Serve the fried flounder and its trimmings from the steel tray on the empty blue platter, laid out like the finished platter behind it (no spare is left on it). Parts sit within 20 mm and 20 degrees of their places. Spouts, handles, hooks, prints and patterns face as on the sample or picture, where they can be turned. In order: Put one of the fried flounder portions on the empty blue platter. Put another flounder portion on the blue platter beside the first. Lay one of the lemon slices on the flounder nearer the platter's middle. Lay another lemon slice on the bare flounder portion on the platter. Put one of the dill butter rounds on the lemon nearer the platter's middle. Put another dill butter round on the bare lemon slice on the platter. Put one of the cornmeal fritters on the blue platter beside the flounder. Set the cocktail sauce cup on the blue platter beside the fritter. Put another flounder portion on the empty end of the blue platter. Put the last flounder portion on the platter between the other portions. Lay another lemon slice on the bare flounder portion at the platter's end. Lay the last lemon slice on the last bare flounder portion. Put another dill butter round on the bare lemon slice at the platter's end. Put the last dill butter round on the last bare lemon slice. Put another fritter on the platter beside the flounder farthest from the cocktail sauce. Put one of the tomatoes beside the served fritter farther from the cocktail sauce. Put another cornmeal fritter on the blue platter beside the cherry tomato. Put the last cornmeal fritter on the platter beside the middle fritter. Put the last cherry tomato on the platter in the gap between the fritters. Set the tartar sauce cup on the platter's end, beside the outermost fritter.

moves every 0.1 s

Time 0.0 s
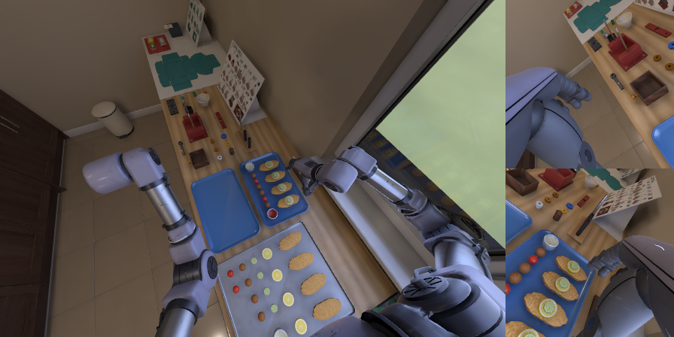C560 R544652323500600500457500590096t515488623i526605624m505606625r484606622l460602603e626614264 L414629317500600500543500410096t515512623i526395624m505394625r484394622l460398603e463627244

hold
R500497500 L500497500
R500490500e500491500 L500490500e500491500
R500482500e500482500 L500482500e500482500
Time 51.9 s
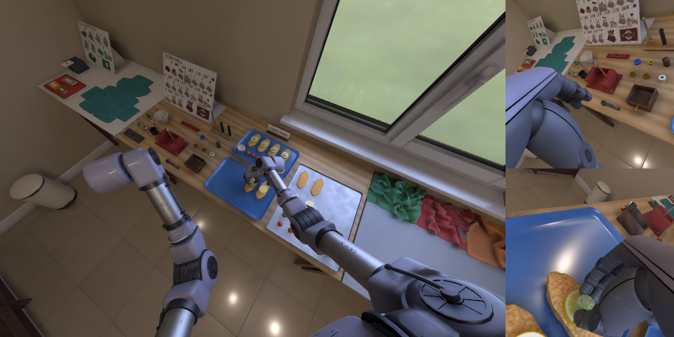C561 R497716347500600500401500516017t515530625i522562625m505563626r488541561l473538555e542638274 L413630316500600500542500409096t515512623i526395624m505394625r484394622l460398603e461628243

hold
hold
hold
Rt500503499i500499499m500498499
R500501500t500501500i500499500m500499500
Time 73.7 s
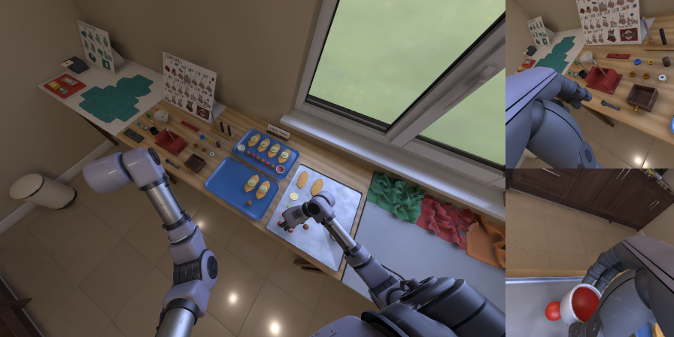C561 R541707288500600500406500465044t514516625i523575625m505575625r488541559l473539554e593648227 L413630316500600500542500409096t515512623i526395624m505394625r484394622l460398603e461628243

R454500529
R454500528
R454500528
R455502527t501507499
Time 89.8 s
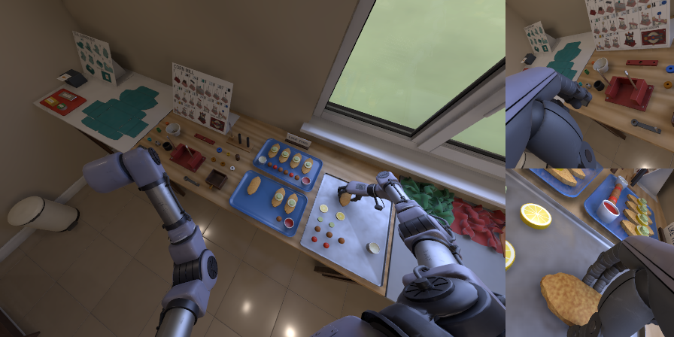C561 R628723329500600500414500551050t515512624i523577626m505577626r489540566l473538559e618624266 L414631318500600500542500409096t515512623i526395624m505394625r484394622l460398603e462630245

Rr500500497
Rt500507499i500497499m500497499l500500497
R500500500r500500497
Rt501505500i500496500r500500497l500500498
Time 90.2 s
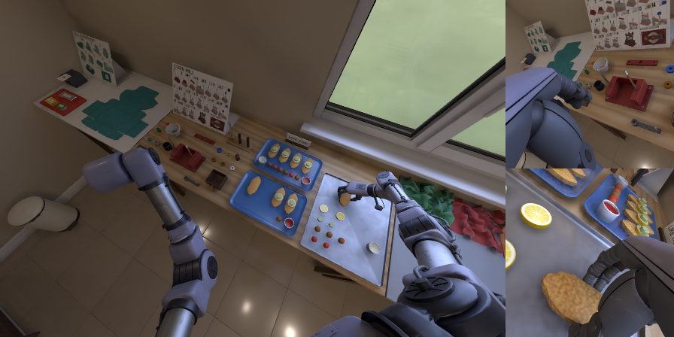C561 R628723329500600500414500551048t515515624i523578625m505578625r489540562l473538556e618624266 L414631318500600500542500409096t515512623i526395624m505394625r484394622l460398603e462630245

R500498500l500501498
R500492500r500501498
R499484501
R488477502
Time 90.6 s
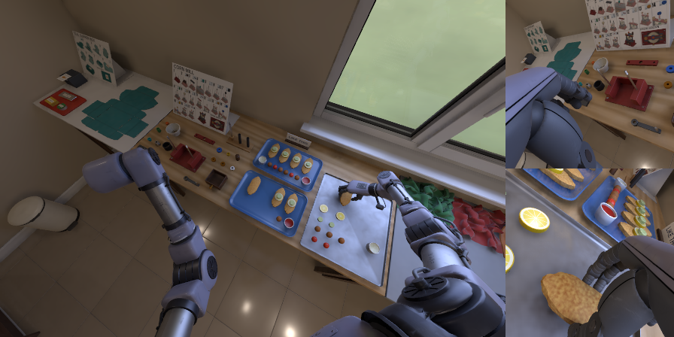C561 R628720329500600500414500551048t515515624i523577626m505577625r488541559l473538554e622622262 L414631318500600500542500409096t515512623i526395624m505394625r484394622l460398603e462630245

R474473502
R459479502
R449487503
R444495504
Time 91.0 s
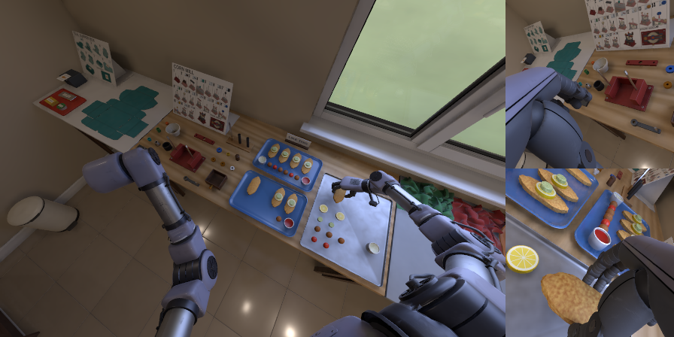C561 R612711330501600500414501551048t515515624i523577626m505577625r488541559l473538554e630617254 L414631318500600500542500409096t515512623i526395624m505394625r484394622l460398603e462630245

R445499504
R445500504
R447499504
R446499504
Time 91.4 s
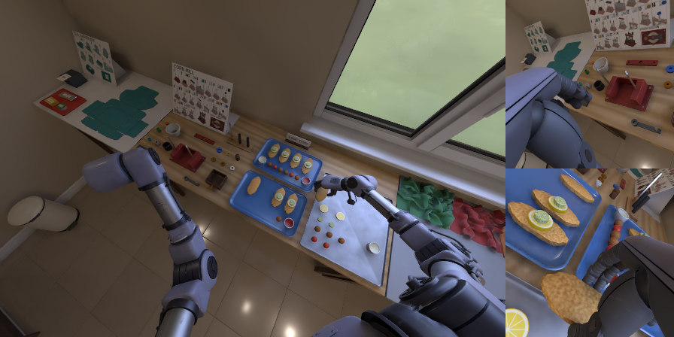C561 R592711331500600500414500551048t515515624i523577626m505577625r488541559l473539554e623627250 L414631318500600500542500409096t515512623i526395624m505394625r484394622l460398603e462630245

R446500504500499501500
R445500504
R446500505501499500500
R446500504
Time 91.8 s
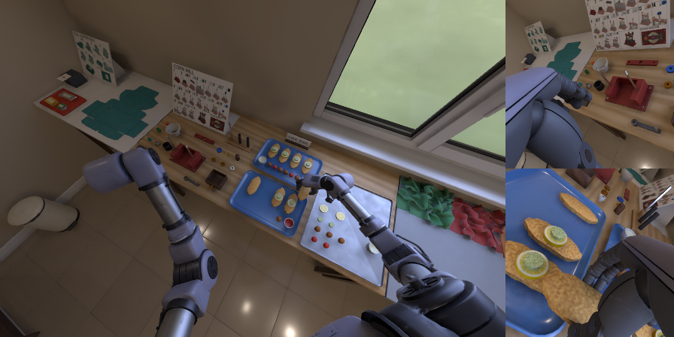C561 R568711333499600500414500550048t515515624i523577626m505577625r488541559l473539554e607641248 L414631318500600500542500409096t515512623i526395624m505394625r484394622l460398603e462630245

R446500504
R446499504
R446500504
R447501504
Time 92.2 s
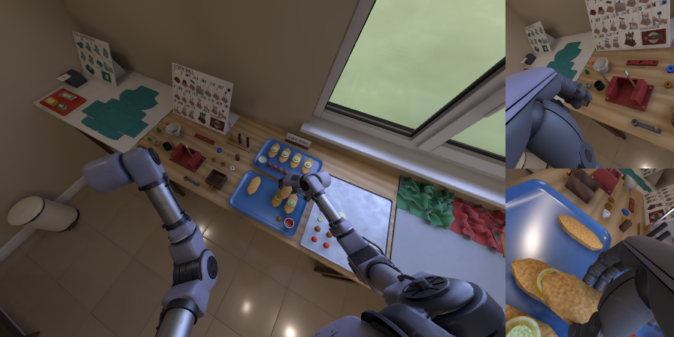C561 R545711335500600500413500550048t515515624i523577626m505577625r488541559l473538554e585650248 L414631318500600500542500409096t515512623i526395624m505394625r484394622l460398603e462630245

R447503504500499500500
R450509503
R456515503
R471519502
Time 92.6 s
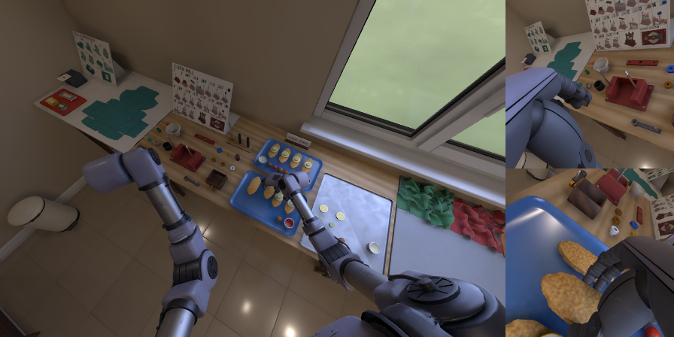C561 R521715337500600500413500549048t515515624i523577626m505577625r488541559l473539554e564653251 L414631318500600500542500409096t515512623i526395624m505394625r484394622l460398603e462630245

R485520501
R496517500t499506500l500501499
R500512500
R501506500
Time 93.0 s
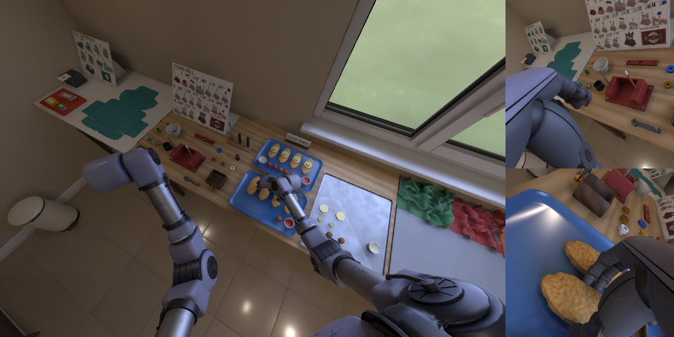C561 R517721337500600500413500549048t515515625i523577626m505577625r488541559l473539554e559652252 L414631318500600500542500409096t515512623i526395624m505394625r484394622l460398603e462630245

hold
hold
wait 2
R501500500t502506499
hold
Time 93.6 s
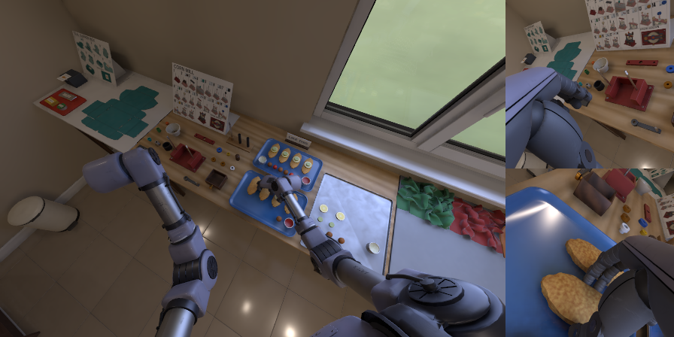C561 R517723337500600500413500549048t514515625i523577626m505577625r488541559l472539553e559652252 L414631318500600500542500409096t515512623i526395624m505394625r484394622l460398603e462630245

hold
hold
R500501500t500503500i500499500m500499500
Rt499500500i500499500m500499500
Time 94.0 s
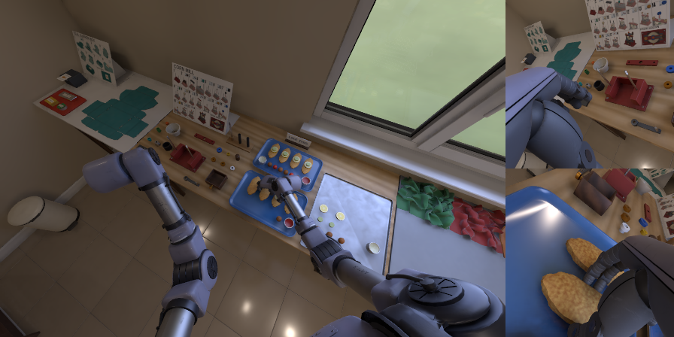C561 R517723337500600500413500549048t515515624i523578626m505578625r488541559l472539553e559652252 L414631318500600500542500409096t515512623i526395624m505394625r484394622l460398603e462630245

Rt500499500i500501500m500501500
hold
Rt500499500i500502500m500502500
R500499500t500499500
R500492500t500495500i500505500m500505500
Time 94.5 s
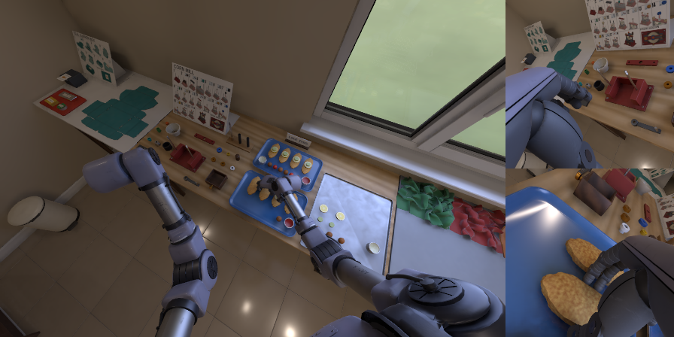C561 R517722337500600500413500549052t515513624i523580626m505580625r488541559l472539553e559652252 L414631318500600500542500409096t515512623i526395624m505394625r484394622l460398603e462630245

R503484499t500493500i501508500m500508500r500499503l500499503
R515477496500499500500r500499505l500499504
R528475492500497500500r500499505l500499504
R540481487499495500500r500500504l500499503
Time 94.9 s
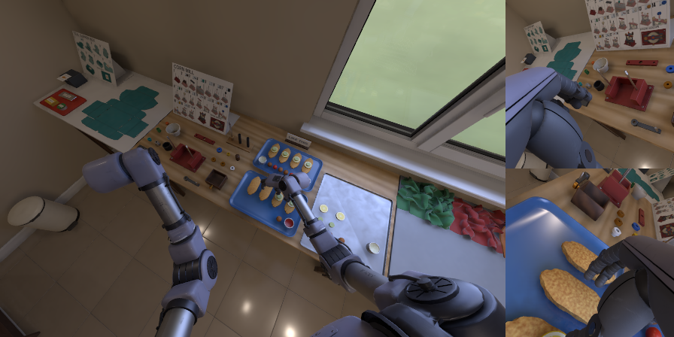C561 R523714335500600501412500548066t515506624i524587626m505587625r489540564l473538557e567653249 L414631318500600500542500409096t515512623i526395624m505394625r484394622l460398603e462630245

R548489485499495500500l500499502
R551496484500495500500
R552499484500494500500l500500501
R554501484499494500500
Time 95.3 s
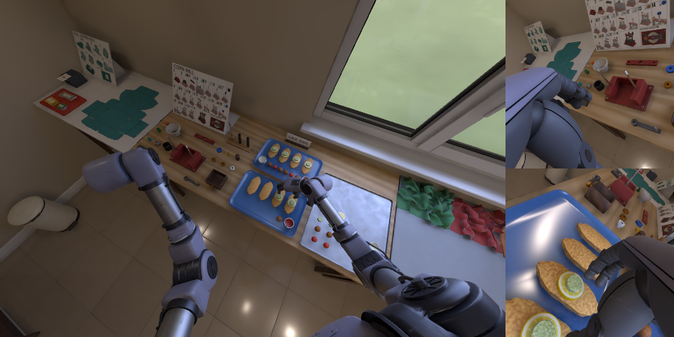C561 R545711328500600501408500540067t515506624i524587626m505587625r489540566l473537559e590649244 L414631318500600500542500409096t515512623i526395624m505394625r484394622l460398603e462630245

R554501484499494500500
R553501484500494500500
R552501484500494500500
R553502484500494501500
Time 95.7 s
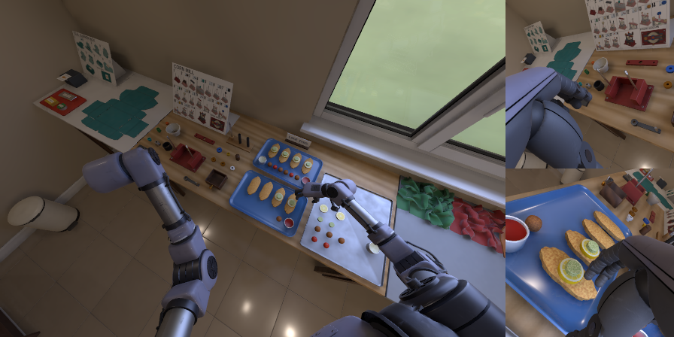C561 R571711320500600500405500530067t515506624i524587626m505587625r489540566l473538560e614636243 L414631318500600500542500409096t515512623i526395624m505394625r484394622l460398603e462630245

R553504484500495501500
R548505485499495500500
R545506486499495500500
R533506490500497500500
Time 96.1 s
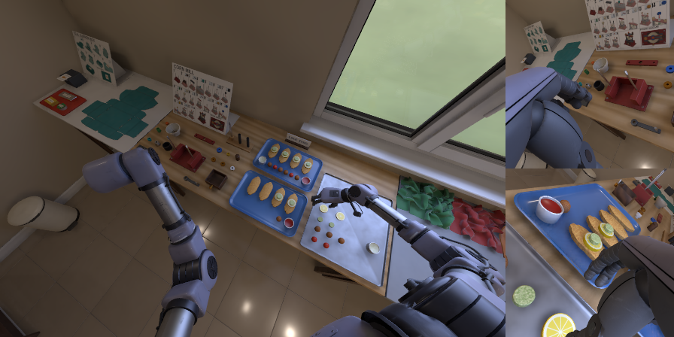C561 R591713314500600500403500524067t515506624i524587626m505587625r489540566l473538560e629622245 L414631318500600500542500409096t515512623i526395624m505394625r484394622l460398603e462630245

R523505492500498500500
R510503496
hold
R500500500
hold
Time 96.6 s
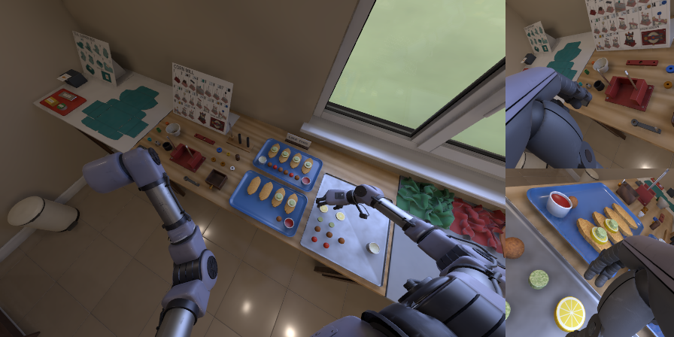C561 R595715313500600500403500522067t515506624i524587626m505587625r489540566l473538560e631619246 L414631318500600500542500409096t515512623i526395624m505394625r484394622l460398603e462630245

R500500500t500502500m500498500
R500505500t500505500i500497500m500495500
R500510500
R499515500t500505500i500496500m500495500
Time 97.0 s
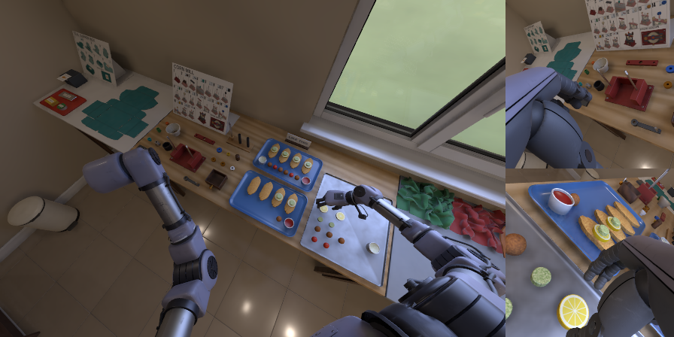C561 R595717313500600500403500522059t515510624i524585626m505583625r489540566l473538560e629621245 L414631318500600500542500409096t515512623i526395624m505394625r484394622l460398603e462630245

R500516500t500504500i500496500m500495500
R500515500t500504500i500496500m500495500
R500512500t500504500i500496500m500495500
R500508500t500504500i500495500m500495500
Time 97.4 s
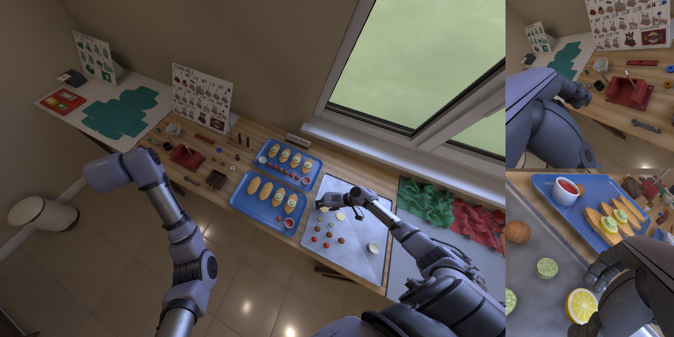C561 R595723313500600500403499523049t515515624i523580626m505577625r489540566l473538560e624627245 L414631318500600500542500409096t515512623i526395624m505394625r484394622l460398603e462630245

R500504500t500504500i500495500m500495500
R500502500t500504500i500495500m500495500
Rt500504500i499494500m500495500
Rt500499500i499494500m500499500
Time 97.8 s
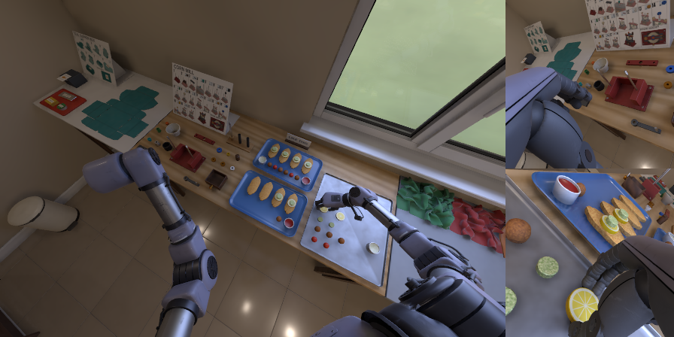C561 R595724313500600500403500522042t515517625i523574626m505572626r489540566l473538560e623628245 L414631318500600500542500409096t515512623i526395624m505394625r484394622l460398603e462630245

Ri499494500
Ri499493500
Ri499493500
Rt500501500i499492499
Rt500506499i500496498m500497499l500500499
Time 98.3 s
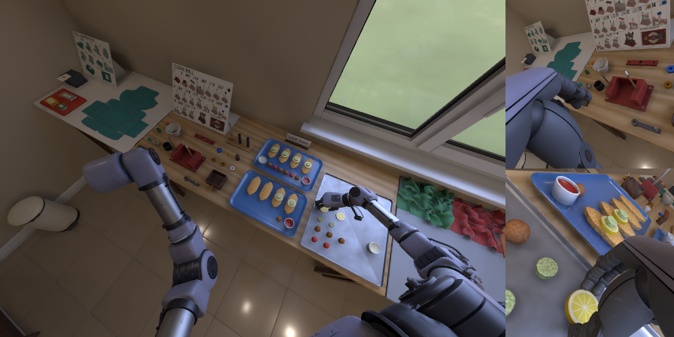C561 R595724313499600500403499522041t515514625i522569626m505572626r489540566l473538560e623628245 L414631318500600500542500409096t515512623i526395624m505394625r484394622l460398603e462630245

R502500499t500508499i500497499r500500498l500500498
R501493499r500500497l500500497
R498485501t501506500
R488477505i500496499r500500497l500501498
